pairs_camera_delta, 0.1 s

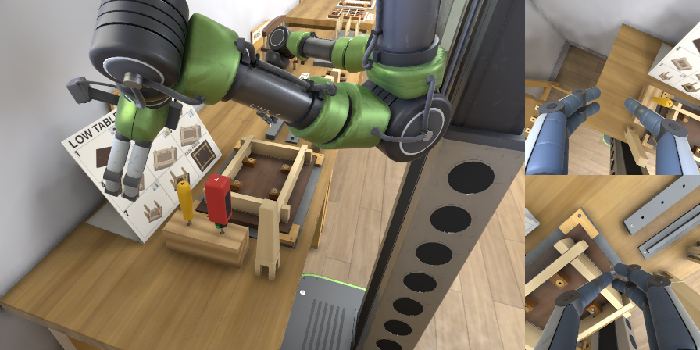R 27 -182 1089, 7 75 66, 76 -47 45, 0, tips 0 -8 146, 12 11 148, -12 6 146. L -184 4 472, -36 75 56, 1 -59 80, 33, tips 0 26 145, 12 -25 146, -12 -25 146. Base. Camera 1413, 0 -79 -61

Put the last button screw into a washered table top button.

R: position x=-32 y=+47 z=-52 rotation rx=-0.4 ry=-0.2 rz=+0.3 thumb thumb_x=+0 thumb_y=+4 thumb_z=-2 index index_x=+0 index_y=-6 index_z=-2 middle middle_x=+0 middle_y=+0 middle_z=+0 | L: position x=+0 y=+0 z=+0 rotation rx=+0.1 ry=+0.0 rz=+0.0 grip=-1 thumb thumb_x=+0 thumb_y=-1 thumb_z=+0 index index_x=+0 index_y=+1 index_z=+0 middle middle_x=+0 middle_y=+1 middle_z=+0 | base forward=+0 left=+0 turn_left=+0.0
